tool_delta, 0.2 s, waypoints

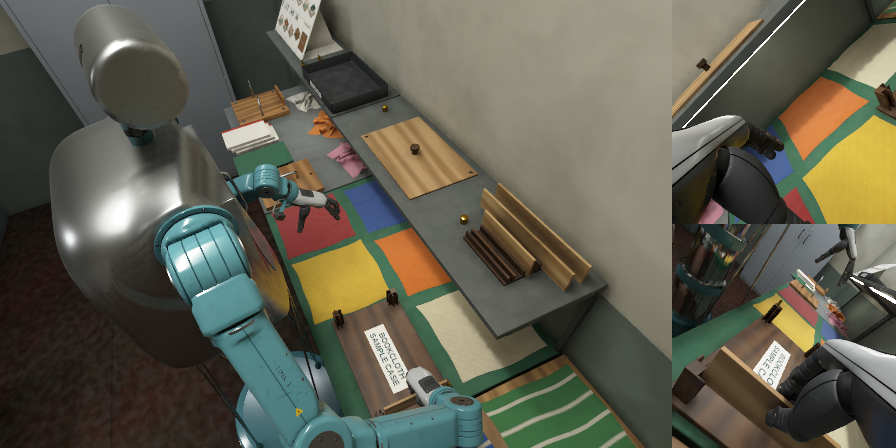R 72 956 324, -5 100 8, -34 -9 93, 0, tips 15 38 124, 20 53 125, 4 54 125. L -155 840 790, 0 100 0, -94 0 -35, 96, tips 15 12 123, 21 -106 124, 4 -106 125. Base. Camera 1064, -9 73 68, 99 12 0

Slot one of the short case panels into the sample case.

R500500501500500500501t504526489i500481491m500493497 L500500500
